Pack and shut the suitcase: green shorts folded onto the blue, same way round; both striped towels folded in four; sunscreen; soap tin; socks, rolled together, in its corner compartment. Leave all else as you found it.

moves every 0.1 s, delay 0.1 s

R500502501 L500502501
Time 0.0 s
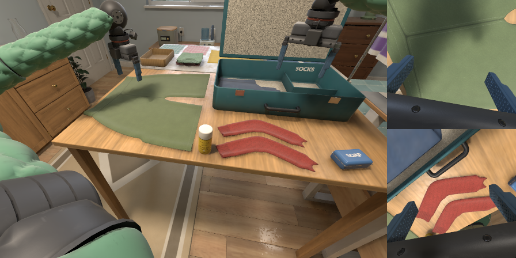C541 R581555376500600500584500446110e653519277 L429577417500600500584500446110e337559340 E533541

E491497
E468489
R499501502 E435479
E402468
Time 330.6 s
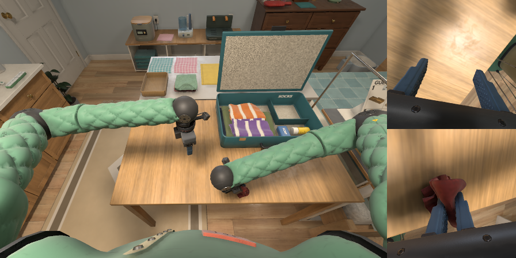C552 R551695313554582518578443525013e633606328 L489653341500600500527500404071e362609332 E500552

R492509499502499491500e473499519
R493509500502499493500e480500513
R496506500501499496500
hold
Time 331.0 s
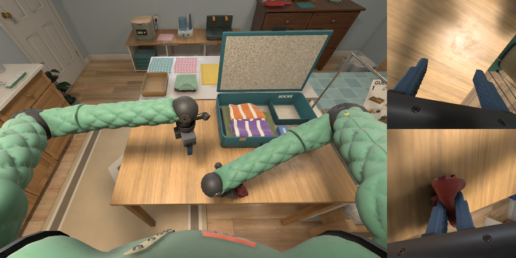C552 R548698312564574522570433525013e619607338 L489653341500600500527500404071e362609332 E500552

hold
R499501500
hold
hold
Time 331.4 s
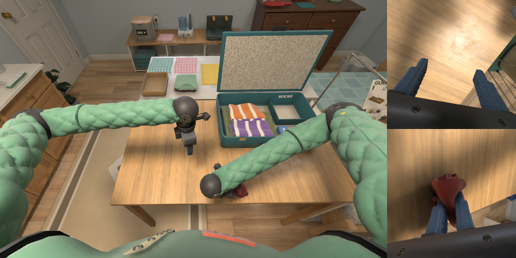C552 R548699312564573522569432525013e618607338 L490653341500600500527500404071e362609332 E500552

R498501502
R499500502
R499500501
hold
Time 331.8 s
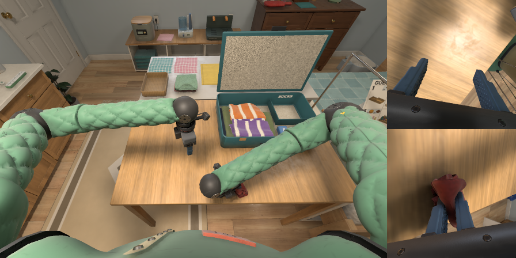C552 R548698312564573522569432525013e618607338 L490653341500600500527500404071e362609332 E500552

hold
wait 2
R499501501500500499510
hold
R498501501
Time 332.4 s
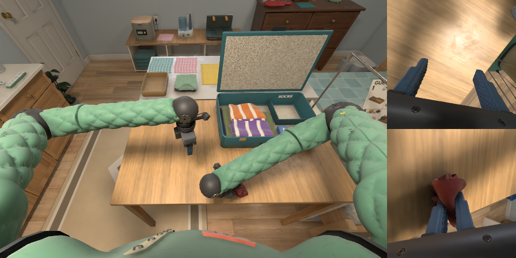C552 R548698312564573522569432525013e617607338 L490653341500600500527500404071e362609332 E500552

R495501500e500494503
R492499498500500501500e497492505
R489496498500500502500
R488495497499500504504
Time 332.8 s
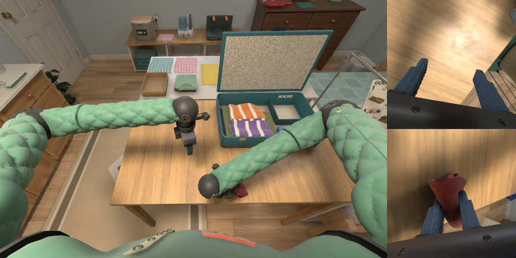C552 R546698312564573523569432525023e615606340 L489653341500600500527500404071e362609332 E500552

R488495497498500506500
R490494498497500508505
R494491499496500510500
R497488500496500511506
